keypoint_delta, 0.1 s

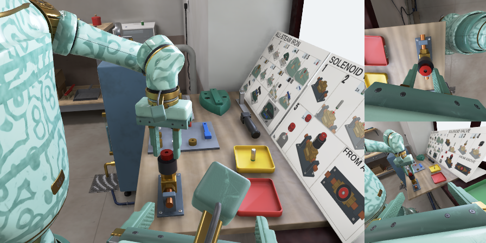R 10 229 218, 16 36 92, 98 4 -19, 110. L -52 341 538, -2 100 0, -96 -1 26, 37. Camera 465, -2 45 90, 100 5 0

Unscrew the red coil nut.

R500500500 L501500500535501492462500507
